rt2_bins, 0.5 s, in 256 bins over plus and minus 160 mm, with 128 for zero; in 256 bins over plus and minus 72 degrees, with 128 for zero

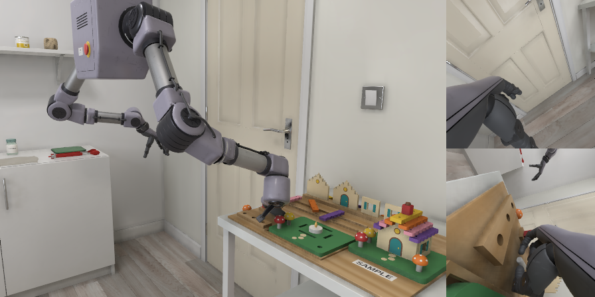R 396 -406 811, 64 2 -77, 19 97 18, 11, tips 15 28 107, 23 65 110, 5 44 74, -11 40 66, -27 38 59. L 328 386 891, 0 1 -100, -100 0 0, 96, tips 15 12 123, 26 -105 124, 5 -106 125, -16 -106 122, -40 -102 103. Base. Camera -386 -1149 1237, 58 79 -18, 81 -59 1

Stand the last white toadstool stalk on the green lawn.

0 127 128 129 128 128 128 241 128 131 128 127 124 128 128 128 128 128 128 128 128 128 128 128 128 128 128 128 128 0 128 128 128 128 128 128 128 128 128 128 128 128 128 128 128 128 128 128
